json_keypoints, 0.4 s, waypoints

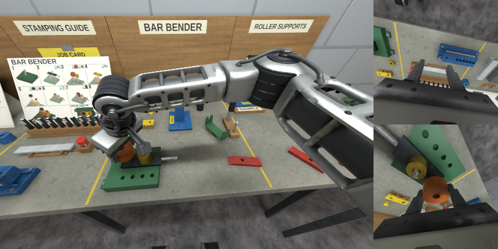R 363 177 101, 16 31 -94, -89 46 0, 58. L 284 473 197, 17 0 -99, 0 100 0, 54. Base. Head -3 42. Camera 124 -4 411, 74 -4 -67, -5 -100 0
{"right": {"points": [344.0, 139.7, 213.6, 397.5, 159.0, 101.0, 328.3, 194.8, 101.2]}, "left": {"points": [263.4, 472.9, 315.6, 283.7, 510.1, 197.3, 283.8, 435.7, 197.3]}, "base": [0.0, 0.0, 0.000], "head": [-0.053, 0.733]}

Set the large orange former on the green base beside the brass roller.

{"right": {"points": [343.5, 139.7, 185.5, 392.9, 161.5, 73.1, 332.8, 192.7, 73.1]}, "left": {"points": [263.2, 472.7, 315.7, 283.5, 510.0, 197.5, 283.6, 435.6, 197.4]}, "base": [0.1, 0.1, 0.000]}
